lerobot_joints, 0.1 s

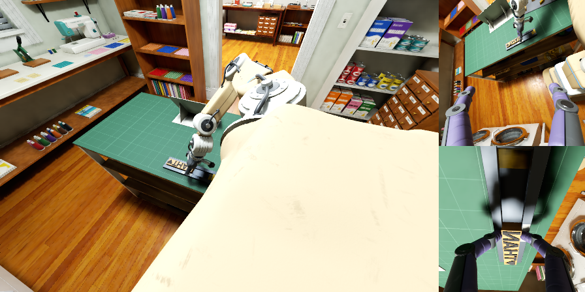R joints 67 70 -116 122 -30 -43 31, 298 -375 893, 36 -1 -93, 2 100 -1, 30, tips 0 -25 146, 0 22 146. L joints 112 33 -72 142 -66 4 -169, 288 45 1252, 25 -58 -77, -88 19 -43, 126, tips 0 75 146, 0 -74 147. Torso joints 640. Base. Head -70 50. Camera 41 -74 1506, 22 -60 -77, -94 -34 0
{"right_j1.pos": 67.3, "right_j2.pos": 69.8, "right_j3.pos": -116.2, "right_j4.pos": 121.8, "right_j5.pos": -29.8, "right_j6.pos": -43.3, "right_j7.pos": 31.3, "right_grip.pos": 24, "right_thumb_x.pos": 0.0, "right_thumb_y.pos": -24.6, "right_thumb_z.pos": 145.5, "right_index_x.pos": 0.0, "right_index_y.pos": 22.1, "right_index_z.pos": 145.8, "left_j1.pos": 112.2, "left_j2.pos": 33.1, "left_j3.pos": -72.1, "left_j4.pos": 141.8, "left_j5.pos": -66.2, "left_j6.pos": 4.3, "left_j7.pos": -169.1, "left_grip.pos": 100, "left_thumb_x.pos": 0.0, "left_thumb_y.pos": 74.6, "left_thumb_z.pos": 146.0, "left_index_x.pos": 0.0, "left_index_y.pos": -74.1, "left_index_z.pos": 146.5, "t1.pos": 640.5, "forward.pos": 0.0, "left.pos": 0.0, "turn_left.pos": 0.0, "pan.pos": -70.0, "tilt.pos": 50.0}

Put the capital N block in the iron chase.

{"right_j1.pos": 67.2, "right_j2.pos": 69.8, "right_j3.pos": -116.2, "right_j4.pos": 121.7, "right_j5.pos": -29.6, "right_j6.pos": -43.2, "right_j7.pos": 31.2, "right_grip.pos": 31, "right_thumb_x.pos": 0.0, "right_thumb_y.pos": -29.6, "right_thumb_z.pos": 145.5, "right_index_x.pos": 0.0, "right_index_y.pos": 28.1, "right_index_z.pos": 145.8, "left_j1.pos": 112.3, "left_j2.pos": 33.1, "left_j3.pos": -72.1, "left_j4.pos": 141.8, "left_j5.pos": -66.2, "left_j6.pos": 4.3, "left_j7.pos": -169.1, "left_grip.pos": 100, "left_thumb_x.pos": 0.0, "left_thumb_y.pos": 74.6, "left_thumb_z.pos": 146.0, "left_index_x.pos": 0.0, "left_index_y.pos": -74.1, "left_index_z.pos": 146.5, "t1.pos": 640.5, "forward.pos": 0.0, "left.pos": -0.1, "turn_left.pos": 0.0, "pan.pos": -70.0, "tilt.pos": 50.0}
